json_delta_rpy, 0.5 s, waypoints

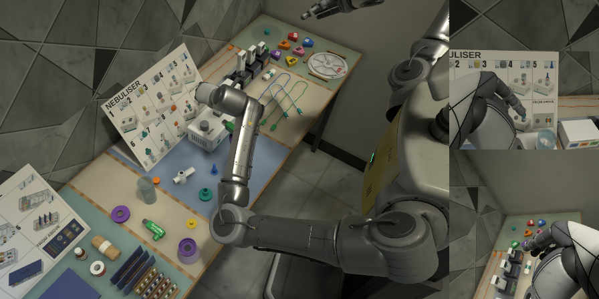R 413 -453 1305, 78 5 -63, -21 -92 -33, 104, tips 9 -10 133, 25 112 135, 7 113 135, -11 113 131. L 637 -215 1073, -6 -61 -79, -100 9 1, 36, tips 13 -14 134, 16 -87 136, 7 -47 80, -11 -44 71. Base. Camera 331 572 1915, 19 -56 -81, -94 -35 2

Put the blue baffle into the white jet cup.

{"right": {"position": {"x": 0.1, "y": -0.6, "z": -0.1}, "rotation": {"roll": -0.1, "pitch": 0.0, "yaw": -0.1}}, "left": {"position": {"x": -38.6, "y": 114.0, "z": -17.5}, "rotation": {"roll": 0.8, "pitch": -0.1, "yaw": 11.1}, "thumb": {"thumb_x": -0.1, "thumb_y": 0.3, "thumb_z": 0.0}, "index": {"index_x": 0.4, "index_y": -0.2, "index_z": 0.0}, "middle": {"middle_x": 0.0, "middle_y": -0.2, "middle_z": 0.0}, "ring": {"ring_x": 0.0, "ring_y": -0.3, "ring_z": -1.6}}, "base": {"forward": 0.6, "left": -0.1, "turn_left": 0.0}}
